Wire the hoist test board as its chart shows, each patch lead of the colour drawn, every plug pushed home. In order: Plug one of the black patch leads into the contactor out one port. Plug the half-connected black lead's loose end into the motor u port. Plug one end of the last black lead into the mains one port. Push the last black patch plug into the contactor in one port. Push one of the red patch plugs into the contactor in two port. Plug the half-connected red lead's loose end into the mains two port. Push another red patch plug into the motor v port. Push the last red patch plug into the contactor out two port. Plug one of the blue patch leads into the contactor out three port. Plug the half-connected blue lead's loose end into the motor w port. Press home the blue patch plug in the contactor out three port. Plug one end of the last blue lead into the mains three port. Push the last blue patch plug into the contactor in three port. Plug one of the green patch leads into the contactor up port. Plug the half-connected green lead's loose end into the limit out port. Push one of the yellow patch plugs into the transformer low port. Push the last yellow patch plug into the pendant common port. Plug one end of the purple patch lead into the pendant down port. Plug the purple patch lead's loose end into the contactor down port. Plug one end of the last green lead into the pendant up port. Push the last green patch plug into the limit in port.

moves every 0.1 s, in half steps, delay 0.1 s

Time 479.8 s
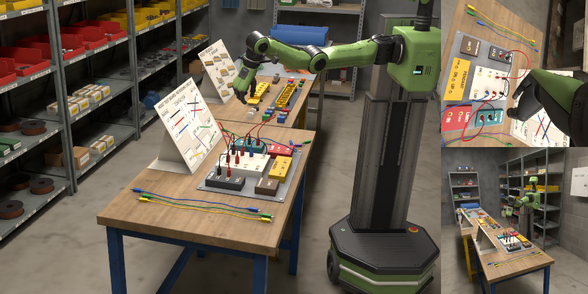C524 R529651712519582554433551446013t515528624i515567626m506544574r490540566e592620738

hold
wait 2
B503500495
B509500486
B516500475
R498500499 B522499465
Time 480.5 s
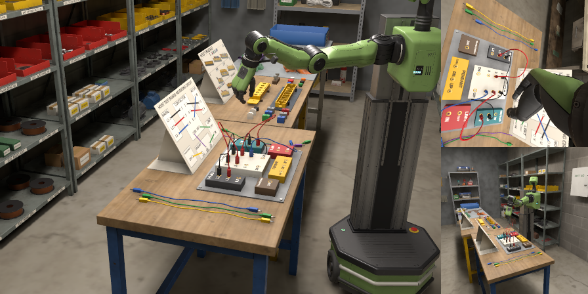C524 R527651714520582554431551448013t515528624i515567626m506544574r490540566e590620739

B527499456
R498500504 B533498448
B538498441
B542497433
B545497428
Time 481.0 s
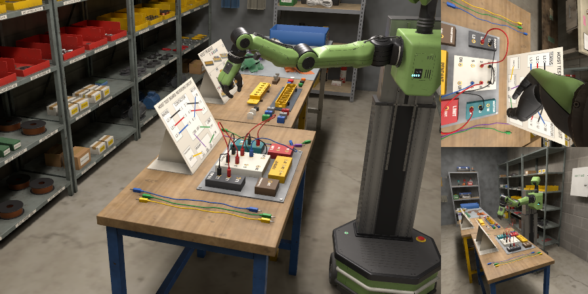C524 R514651733529582549423551461013t515528624i515567626m506544574r490540566e579620746

B549497424
R500500502 B551496421
B552496417
B552496417
B552496419
